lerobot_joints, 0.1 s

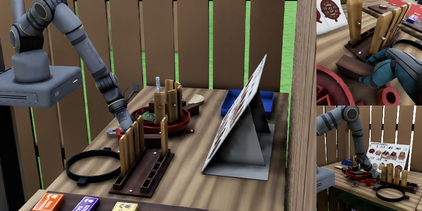R joints 40 52 25 112 48 -29 6, 521 -141 35, 44 30 -85, 25 -95 -21, 26, tips 13 20 104, 21 58 105, 6 59 105. Torso joints 577. Base. Camera 979 -1475 670, -26 90 -35, 96 27 -4
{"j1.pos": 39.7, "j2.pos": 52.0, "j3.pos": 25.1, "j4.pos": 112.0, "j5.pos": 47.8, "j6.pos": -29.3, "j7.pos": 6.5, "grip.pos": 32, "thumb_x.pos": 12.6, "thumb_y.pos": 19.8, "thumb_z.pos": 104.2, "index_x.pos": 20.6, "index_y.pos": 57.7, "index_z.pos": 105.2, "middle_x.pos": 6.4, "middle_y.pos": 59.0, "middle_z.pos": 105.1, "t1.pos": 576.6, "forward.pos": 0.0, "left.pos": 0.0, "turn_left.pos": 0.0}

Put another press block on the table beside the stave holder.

{"j1.pos": 39.8, "j2.pos": 51.9, "j3.pos": 25.1, "j4.pos": 112.1, "j5.pos": 47.7, "j6.pos": -29.4, "j7.pos": 6.6, "grip.pos": 14, "thumb_x.pos": 16.6, "thumb_y.pos": 49.8, "thumb_z.pos": 92.2, "index_x.pos": 18.5, "index_y.pos": 41.7, "index_z.pos": 100.2, "middle_x.pos": 4.4, "middle_y.pos": 43.0, "middle_z.pos": 99.1, "t1.pos": 576.6, "forward.pos": 0.1, "left.pos": 0.1, "turn_left.pos": 0.0}
